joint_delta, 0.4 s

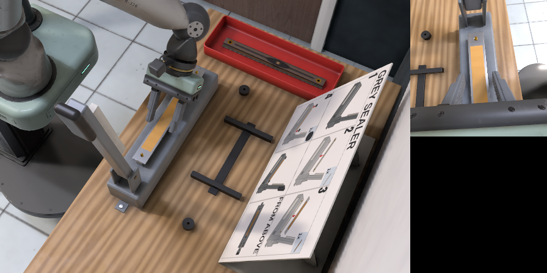R joints 18 19 38 111 -47 76 -49, 478 -25 91, 0 -59 -81, -100 0 0, 46. Torso joints 347. Camera 838 -514 1097, -23 43 -87, 88 47 0

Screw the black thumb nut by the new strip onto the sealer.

R531506489459478477408492
